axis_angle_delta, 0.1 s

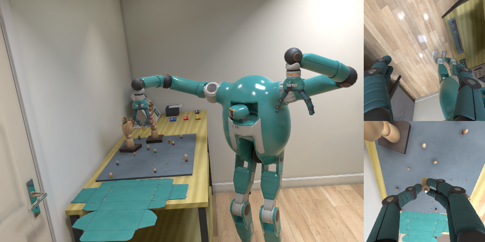R 386 -531 1064, 0 -2 -100, -59 81 -1, 7, tips 0 -13 145, 12 12 146, -12 11 146. L 368 348 1177, 0 0 -100, 0 -100 0, 126, tips 0 75 145, 12 -74 147, -12 -74 147. Base. Camera 1792 761 1560, -79 -56 -26, -55 82 -11

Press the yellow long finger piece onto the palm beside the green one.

right position: -1.8 -4.8 2.3; rotation: 0.00 0.00 -1.00 1.0; gripper: 0.0; thumb: 0.0 0.6 -0.3; index: 0.0 -0.5 -0.1; middle: 0.0 -0.5 -0.2
left position: 0.0 0.0 0.0
base: 0.0 0.0 0.0
